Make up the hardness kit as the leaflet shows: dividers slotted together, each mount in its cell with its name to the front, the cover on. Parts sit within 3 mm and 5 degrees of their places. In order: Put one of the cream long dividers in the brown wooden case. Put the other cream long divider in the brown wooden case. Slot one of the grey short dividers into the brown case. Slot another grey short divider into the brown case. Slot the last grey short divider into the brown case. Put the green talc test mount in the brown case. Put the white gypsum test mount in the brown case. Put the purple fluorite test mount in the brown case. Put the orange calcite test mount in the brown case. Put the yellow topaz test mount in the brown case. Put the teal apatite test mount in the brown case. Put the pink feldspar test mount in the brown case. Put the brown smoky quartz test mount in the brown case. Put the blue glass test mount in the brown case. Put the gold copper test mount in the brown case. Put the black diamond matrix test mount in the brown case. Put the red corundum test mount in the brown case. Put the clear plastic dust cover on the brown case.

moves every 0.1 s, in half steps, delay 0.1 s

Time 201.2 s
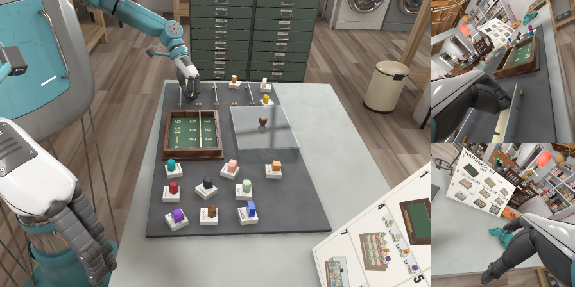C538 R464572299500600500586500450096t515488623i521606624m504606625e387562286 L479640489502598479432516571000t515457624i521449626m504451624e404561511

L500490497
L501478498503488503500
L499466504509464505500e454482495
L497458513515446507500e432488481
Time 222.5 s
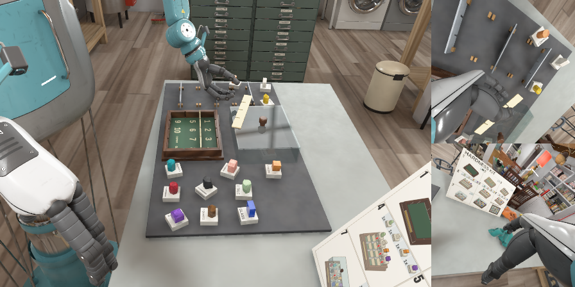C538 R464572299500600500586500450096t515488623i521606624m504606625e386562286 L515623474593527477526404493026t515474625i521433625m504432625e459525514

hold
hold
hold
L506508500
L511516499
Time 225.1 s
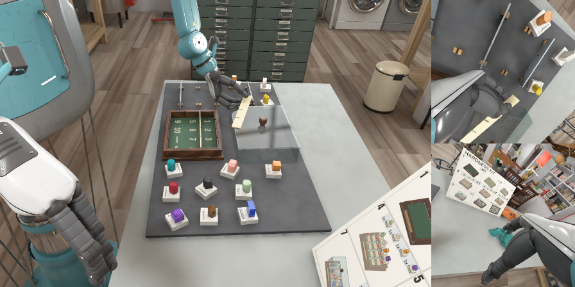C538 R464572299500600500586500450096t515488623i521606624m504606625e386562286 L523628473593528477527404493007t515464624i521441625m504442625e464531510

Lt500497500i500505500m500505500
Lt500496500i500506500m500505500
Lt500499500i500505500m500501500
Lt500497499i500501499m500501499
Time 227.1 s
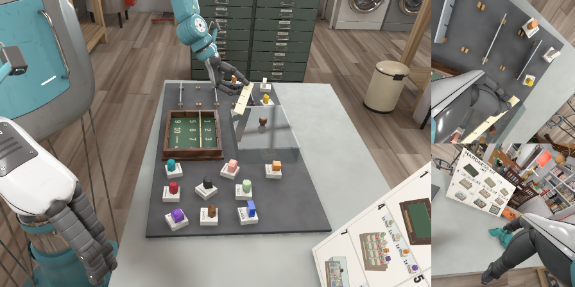C538 R464572299500600500586500450096t515488623i521606624m504606625e386562286 L523617473593528477527404493000t515461624i521447626m504447625e459523514

L478494492505494522500
L463494485507490535500
L451494477509490545500
L441494474510488556500
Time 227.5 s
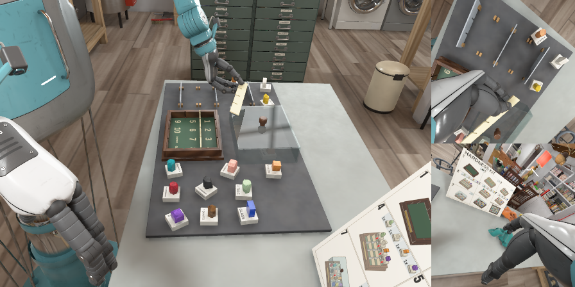C538 R464572299500600500586500450096t515488623i521606624m504606625e386562286 L516616470586549484548413491000t515461624i521447626m504447625e459521514

L431494467510486569500
L420494461509484579500
L414494459507482587500
L413496457504482590500
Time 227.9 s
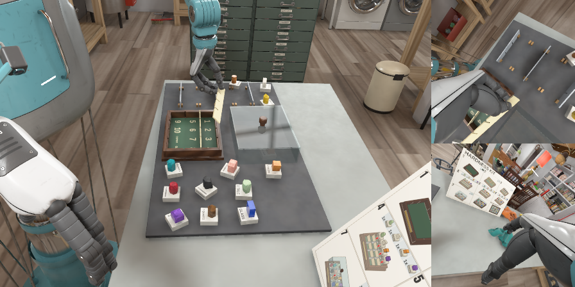C538 R464572299500600500586500450096t515488623i521606624m504606625e386562286 L498616463549587496587451494000t515461624i521447626m504447625e464526511

L419500460503482586500
L426508466500484577500e543546455
L447526476499488557500e534540460
L468542486500492537500e527536465
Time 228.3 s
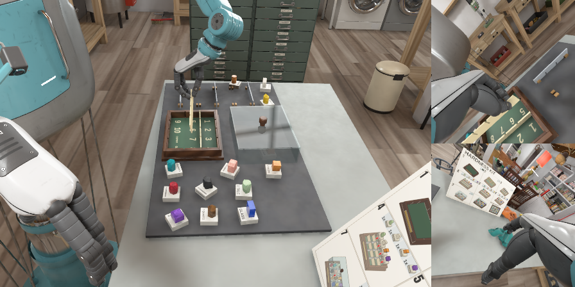C538 R464572299500600500586500450096t515488623i521606624m504606625e387562286 L483618456501600499600499504000t515461624i521447626m504447625e471533504

L484544494
L496536499
L500520500500500500500
L500508500
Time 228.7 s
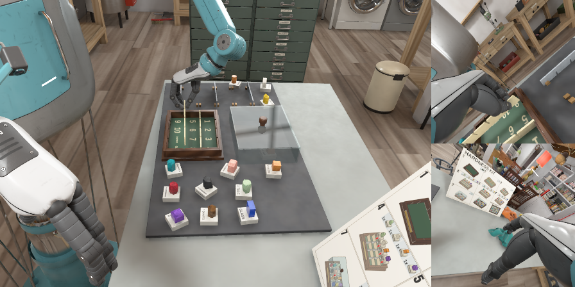C538 R464572299500600500586500450096t515488623i521606624m504606625e387563286 L479626455490599499599510506000t515461624i521447626m504447625e475539499

hold
hold
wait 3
L500500500503502500500
L500500500503504500500
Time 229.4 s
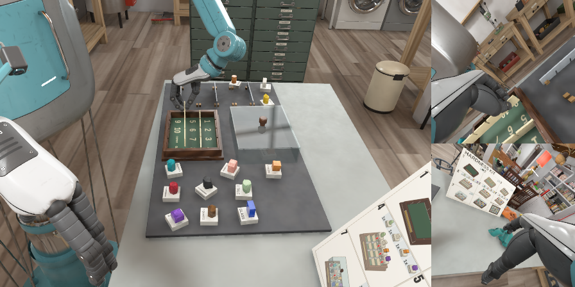C538 R464572299500600500586500450096t515488623i521606624m504606625e387563286 L479626455490599499599510506000t515461624i521447626m504447625e475540498

L500502500
L500504500502502501500
hold
hold
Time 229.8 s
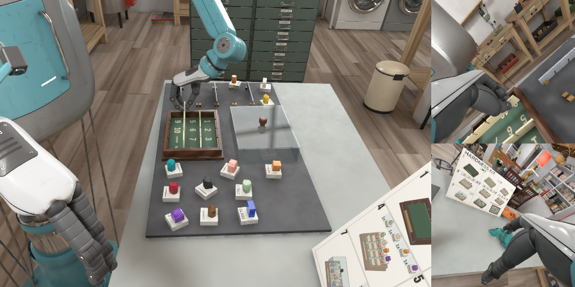C538 R464572299500600500586500450096t515488623i521606624m504606625e387563286 L479627455489599501599511504000t515461624i521447626m504447625e476541497

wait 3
L500502500
L499502502
L499504502
L500504500
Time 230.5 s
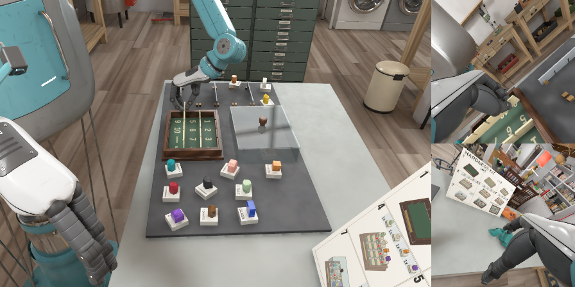C538 R464572299500600500586500450096t515488623i521606624m504606625e387563286 L479627455489599501599511504000t515461624i521447626m504447625e476541497

L501506498t500494498i499505498
L503506500
L500506500
L498506499497500500500
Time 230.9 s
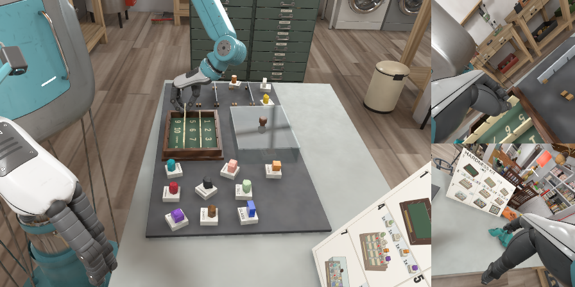C538 R464572299500600500586500450096t515488623i521606624m504606625e387563286 L479628455489599501599511504000t515461624i521447625m504447625e476542497

L498508499
L503508500497500500500
L502506501496500499500
L500504503
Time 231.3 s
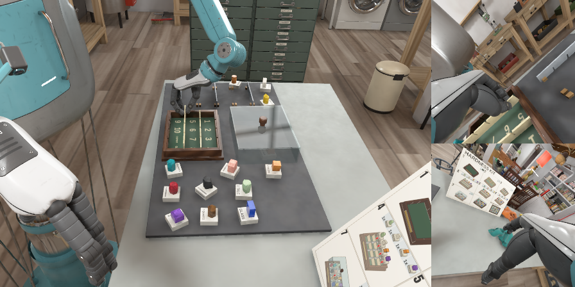C538 R464572299500600500586500450096t515488623i521606624m504606625e387563286 L479630455489599498599511504000t515461624i520447625m504447625e476542497

L499502502
hold
hold
L499506502498500499500
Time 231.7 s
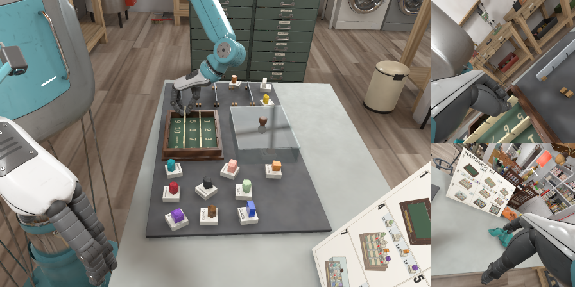C538 R464572299500600500586500450096t515488623i521606624m504606625e387563286 L479630455490599498599511504000t515461624i520447625m504447625e476542497

L499514502498500496500
L499516502
L499516502498500499500
L499512502498500499500
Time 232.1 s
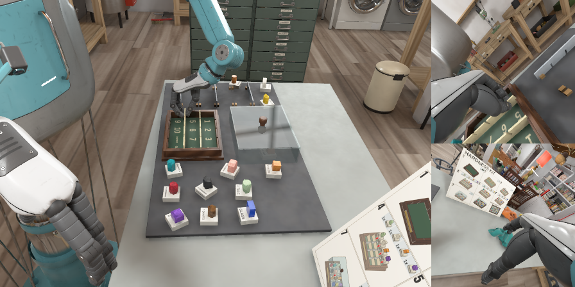C538 R464572299500600500586500450096t515488623i521606624m504606625e387563286 L479633456491600496600509504000t515461624i520447625m504447625e476543497

L500508500
L500506500
hold
hold
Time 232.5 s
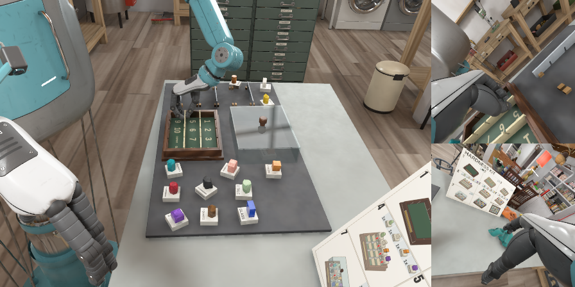C538 R464572299500600500586500450096t515488623i521606624m504606625e387563286 L479634456492600496600508504000t515461624i520447625m504447625e476543497

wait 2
Lt500497499i500502499m500501499
Lt500501500i500501500m500501500
Li500499500m500499500
Lt500501500i500498500m500498500
Lt500502500i500497500m500497500
Lt500503500i500497500m500496500
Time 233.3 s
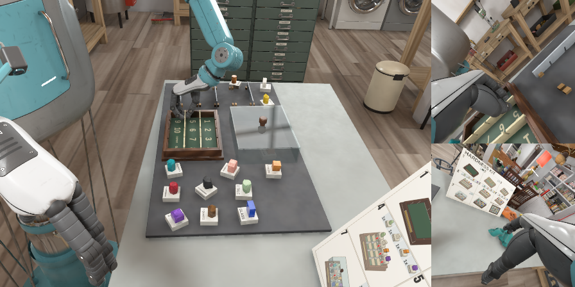C538 R464572299500600500586500450096t515488623i521606624m504606625e387563286 L479634456492600496600508504002t515463624i521445625m504446625e476543497

Lt500505500i500495500m500494500
Lt500503500
hold
hold
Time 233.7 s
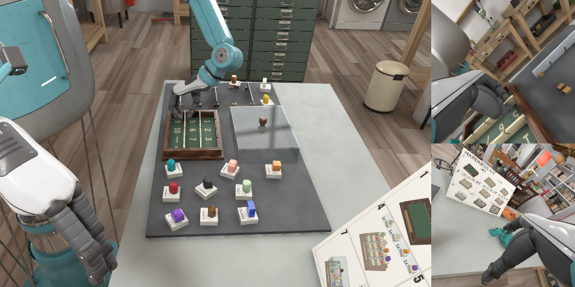C538 R464572299500600500586500450096t515488623i521606624m504606625e387563286 L479635456492600496600508504012t515467624i521441625m504440625e476543497

L500490500
L500472500
L500448500
L500426500
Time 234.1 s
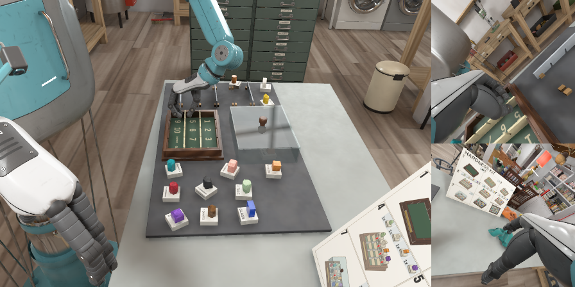C538 R464572299500600500586500450096t515488623i521606624m504606625e387563286 L479631456492600496600508504012t515467624i521440625m504439625e475541499

L500412500
L500410500
L500420500
L500436500
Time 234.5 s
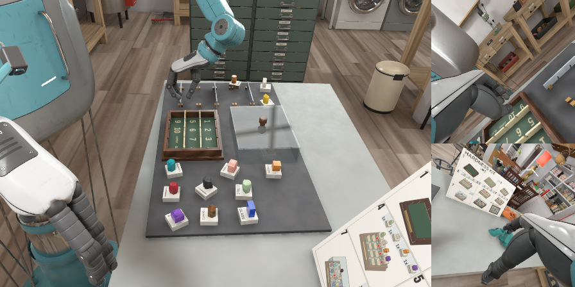C538 R464572299500600500586500450096t515488623i521606624m504606625e387563286 L479613456493600496600508504012t515467624i521440625m504439625e471532504

L500460500
L500482500
hold
hold
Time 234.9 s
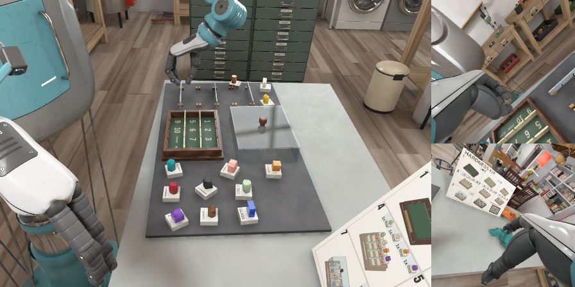C538 R464572299500600500586500450096t515488623i521606624m504606625e387563286 L479605456492600496600508504012t515467624i521440625m504439625e470531506

hold
hold
L504500498501498498500
L511500493504496495500
L519500490505492491500
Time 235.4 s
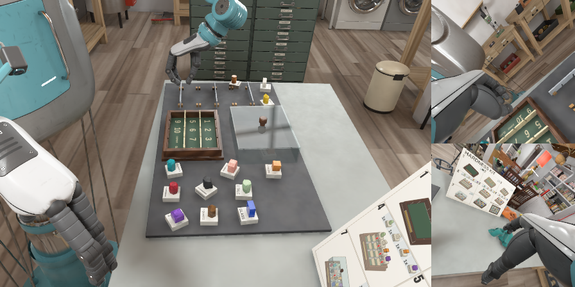C538 R464572299500600500586500450096t515488623i521606624m504606625e387563286 L480605455493600497600507505012t515467624i521440625m504439625e471531505

L527500486508490488500
L534500482509486484500
L541498477510480482500e508510491
L546496474510476479500e506518490
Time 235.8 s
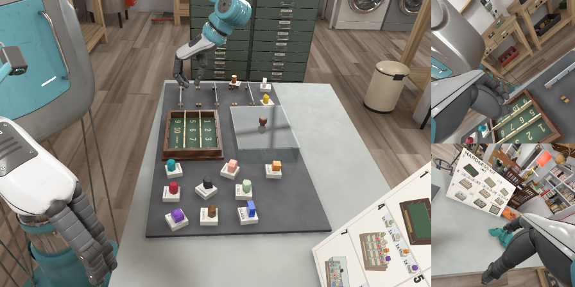C538 R464572299500600500586500450096t515488623i521606624m504606625e387563286 L487605452504600503599496516012t515467624i521440625m504439625e472532503

L552494470509472477500e508520488
L555492466509466474500e508522488
L560488464506458474500e506526487
L562486461504452474500e503530487
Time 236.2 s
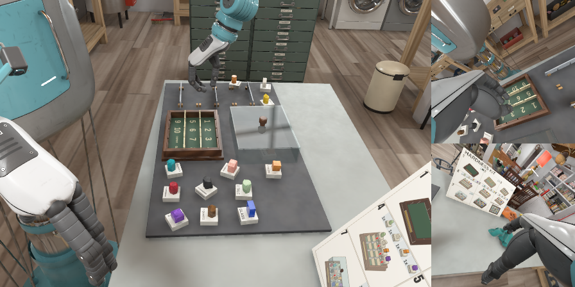C538 R464572299500600500586500450096t515488623i521606624m504606625e387563286 L498604446518598512592479534012t515467624i521440625m504439625e474536501

L564482462499446473500e503528487
L567478465496440473500e499532489
L569474472494434476500e496534489
L569472477488428480500e492536491
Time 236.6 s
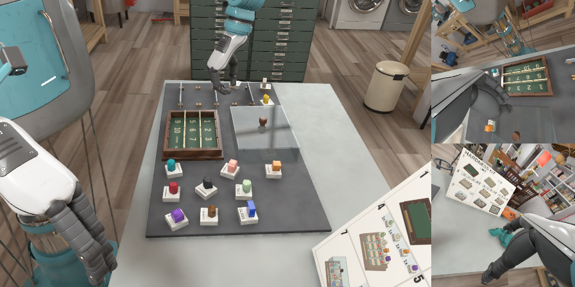C538 R464572299500600500586500450096t515488623i521606624m504606625e387563286 L512600439528594521565465567012t515467624i521440625m504439625e474542498

L569470487486422483500e490538494
L567470499482418484500e485540495
L566472512476416488500e480542496
L566474522474416491500e475544495
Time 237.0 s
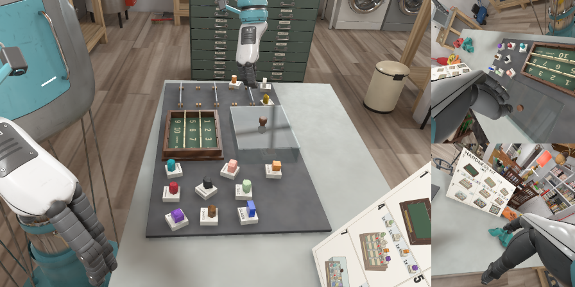C538 R464572299500600500586500450096t515488623i521606624m504606625e387563286 L527593437525593526513470594012t515467624i521440625m504439625e472550497

L561478531472420489500e472550492
L554484538472426489500e468558488
L547494550471430491500e463562485
L538504566474432494500e457560482
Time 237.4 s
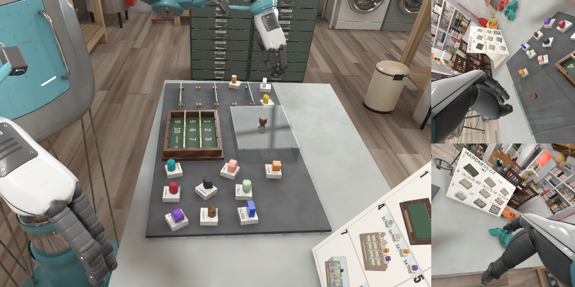C538 R464572299500600500586500450096t515488623i521606624m504606625e387563286 L540589446517597517452493587012t515467624i521440625m504439625e465564494

L528514581475432495500e453556484
L516522595479432497500e450552484
L504530603480434502500e449548486
L493534607483436501500e451540487
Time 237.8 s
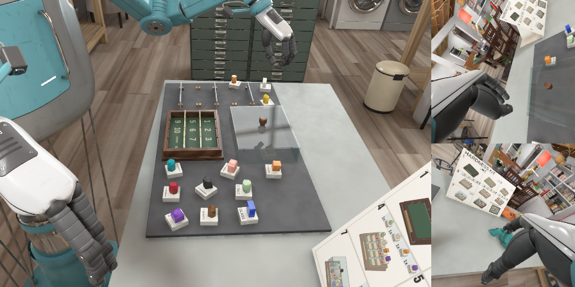C538 R464572299500600500586500450096t515488623i521606624m504606625e387562286 L543593462513599508419506558012t515467624i521440625m504439625e457573491

L483538606487440502500e451536490
L474538601489446504500e454530490
L469536592492452503500e458524491
L468532581495460503500e464520493
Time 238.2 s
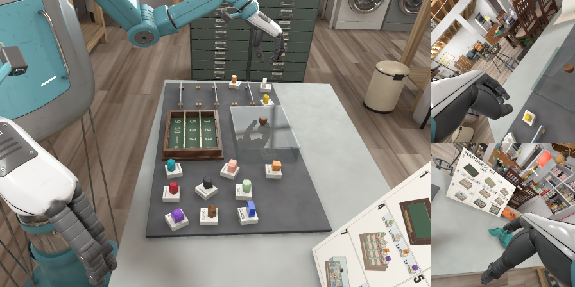C538 R464572299500600500586500450096t515488623i521606624m504606625e387563286 L539601484508600502402508519012t515467624i521440625m504439625e447581489

L469528568496466505500e471516494
L473522553499474504500e478510495
L479514537500482503500
L487510521499490502500
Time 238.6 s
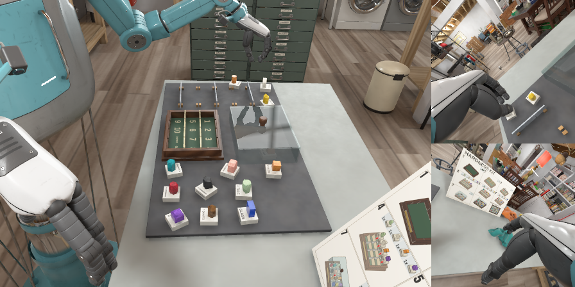C538 R464572299500600500586500450096t515488623i521606624m504606625e387562286 L532606498505600500400505495012t515467624i521440625m504439625e439584487

L496504507500496500500
hold
hold
hold
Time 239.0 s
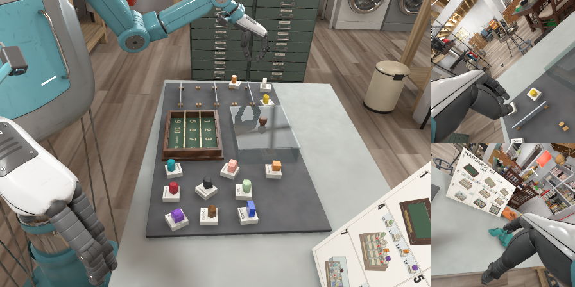C538 R464572299500600500586500450096t515488623i521606624m504606625e387562286 L532607499505600500400505493012t515467624i521440625m504439625e439584487

L500522500
L500548500
L498574499
L498588499
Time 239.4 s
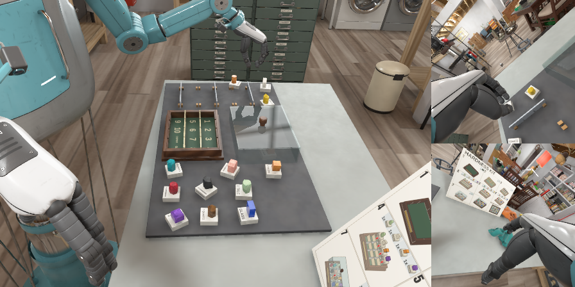C538 R464572299500600500586500450096t515488623i521606624m504606625e387562286 L532616499505600500400505493012t515467624i521440625m504439625e437586485

L500580500
L500562500
L500532500
L498512499
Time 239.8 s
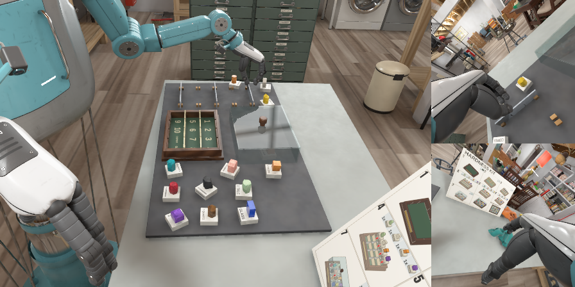C538 R464572299500600500586500450096t515488623i521606624m504606625e387562286 L532629499505600500400505493012t515467624i521440625m504439625e436588482

hold
L500500500502500501500
hold
hold
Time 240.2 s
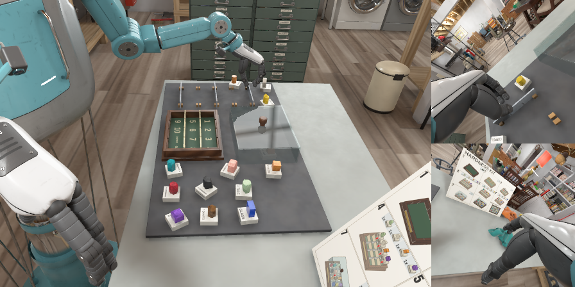C538 R464572299500600500586500450096t515488623i521606624m504606625e387562286 L532629499505600501400505493012t515467624i521440625m504439625e436588482

hold
L500510500
L499522502
L499532502
L499532502498500499500
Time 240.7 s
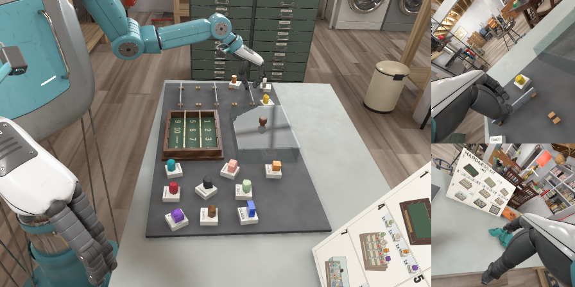C538 R464572299500600500586500450096t515488623i521606624m504606625e387562286 L531632500505600501400505493012t515467624i521440625m504439625e436588482

L500526500
L500518500
hold
hold
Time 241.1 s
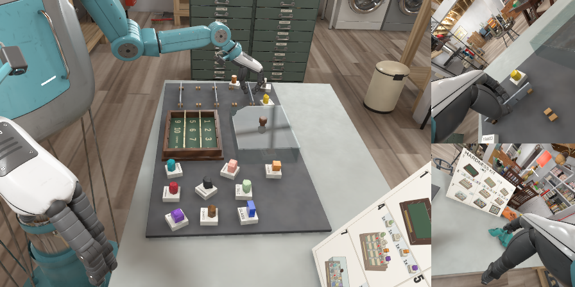C538 R464572299500600500586500450096t515488623i521606624m504606625e387562286 L532637500505600500400505493012t515467624i521440625m504439625e436589481

hold
Lt500495500i501505500m500505500
hold
Lt500495500i500505500m500505500
Lt500495500i500506500m500505500
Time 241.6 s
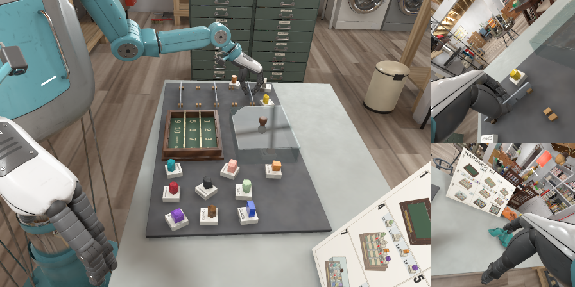C538 R464572299500600500586500450096t515488623i521606624m504606625e387562286 L532637500505600500400505493005t515463624i521444626m504443625e436589481

Lt500496500i500505500m500505500
Lt500499500i500502500m500501500
Lt501496498i499503498m501501499
hold
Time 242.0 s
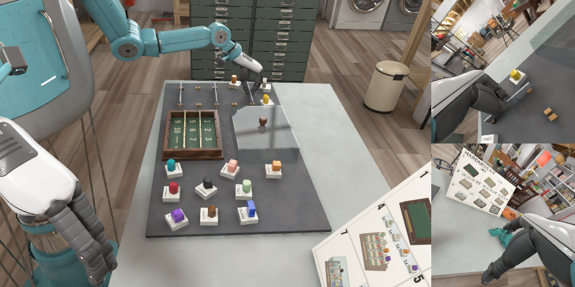C538 R464572299500600500586500450096t515488623i521606624m504606625e387562286 L532637500505600500400505493001t515462625i521446626m504446626e436589481

hold
hold
hold
L500478500
